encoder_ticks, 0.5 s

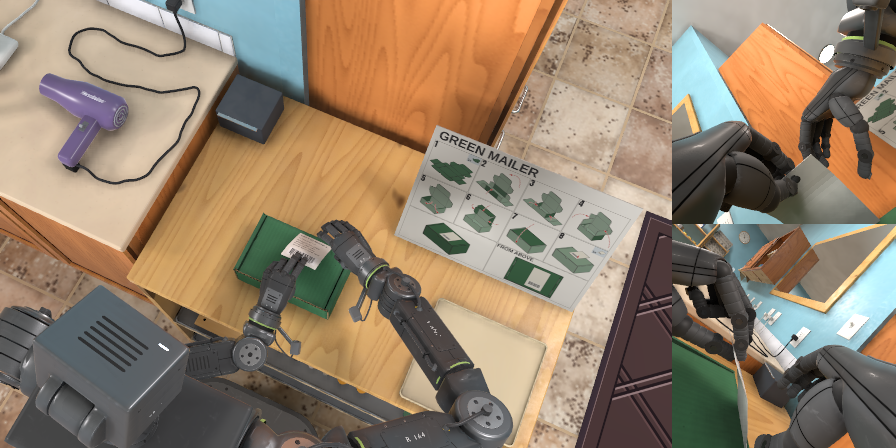R joints 55 51 -90 96 -1 14 59, 499 -78 920, 25 52 -81, 36 73 58, 46, tips 13 10 104, 18 69 106, 3 68 105, -10 69 102, -23 71 92. L joints -3 5 -54 92 70 56 -75, 440 -38 929, 92 -1 -38, -38 0 -92, 0, tips 12 -38 103, 20 -45 105, 6 -45 105, -8 -36 47, -18 -35 43. Torso joints 805. Base. Camera 86 -252 2230, 33 13 -94, 41 -91 2
2670,2630,1022,3143,2041,2207,2723,46,13,10,104,18,69,106,3,68,105,-10,69,102,-23,71,92,2013,2101,1432,3092,2844,2690,1193,0,12,-38,103,20,-45,105,6,-45,105,-8,-36,47,-18,-35,43,805,0,0,2048

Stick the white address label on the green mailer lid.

2709,2508,965,3033,2017,2265,2739,46,13,10,104,18,69,106,3,68,105,-10,70,102,-23,71,92,1997,2105,1403,3015,2793,2751,1274,0,17,-68,84,15,-25,94,3,-25,91,-8,-36,47,-17,-34,43,805,0,0,2048
